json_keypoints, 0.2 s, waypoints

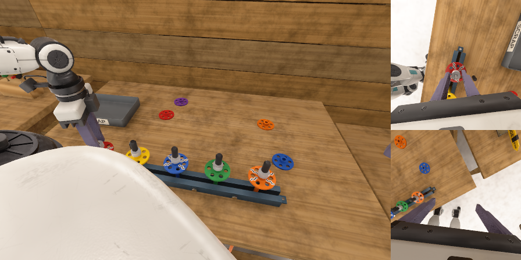R 503 -70 293, 0 0 -100, 0 -100 0, 128. L 150 536 124, 0 0 -100, 49 87 0, 37. Base. Head 49 42. Camera 125 63 515, 49 56 -67, 75 -66 0
{"right": {"points": [503.2, -69.7, 412.8, 503.4, 4.3, 292.8, 503.4, -143.7, 292.8]}, "left": {"points": [150.7, 536.0, 243.8, 164.5, 560.5, 123.7, 136.3, 511.0, 123.9]}, "base": [0.0, 0.0, 0.000], "head": [0.854, 0.733]}

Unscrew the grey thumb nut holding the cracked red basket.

{"right": {"points": [503.3, -69.9, 412.7, 503.4, 4.2, 292.8, 503.4, -143.8, 292.7]}, "left": {"points": [150.9, 536.3, 243.5, 179.0, 539.0, 123.4, 122.2, 533.4, 123.6]}}
